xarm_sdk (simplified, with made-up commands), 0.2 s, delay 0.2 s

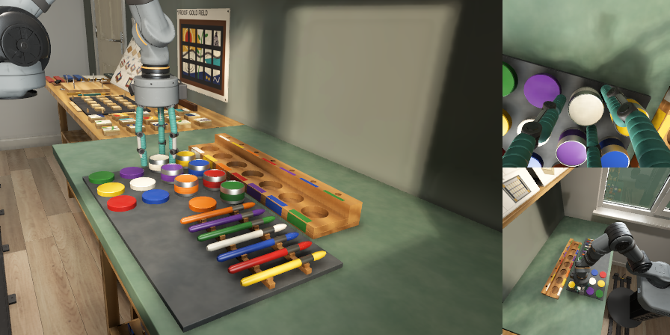R 517 138 841, 2 1 -100, 52 85 1, 62. Base. Camera 183 -732 1158, 54 77 -34, 83 -56 5
arm.set_servo_cartesian([516.9, 138.5, 840.7, 179.2, 0.7, 148.7])
arm.set_gripper_position(411)
base.move(0.0, 0.0, 0.0)

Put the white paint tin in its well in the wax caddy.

arm.set_servo_cartesian([516.8, 138.4, 840.8, 178.9, 1.1, 148.7])
arm.set_gripper_position(145)
